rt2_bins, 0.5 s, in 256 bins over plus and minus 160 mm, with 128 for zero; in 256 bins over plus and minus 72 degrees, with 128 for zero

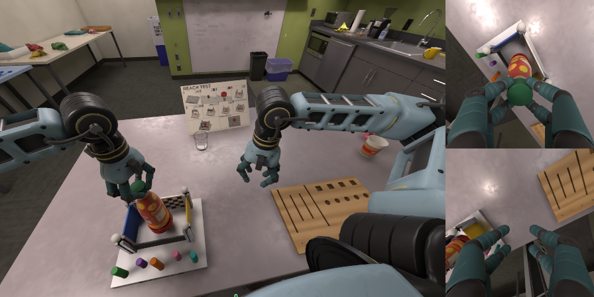R 330 -242 1042, 0 0 -100, -71 -70 0, 30, tips 19 -23 131, 19 23 131, -19 23 131, -19 -23 131. L 426 67 1053, 0 0 -100, 70 -72 0, 16, tips 19 16 130, 19 -16 130, -19 -13 130, -19 12 130. Base. Camera 128 -36 1425, 64 -31 -71, -43 -90 0

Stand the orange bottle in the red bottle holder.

0 128 128 128 128 128 128 185 128 128 128 128 128 128 128 128 128 128 128 128 128 128 119 128 128 128 254 128 128 128 128 128 128 128 128 128 128 128 128 128 128 128
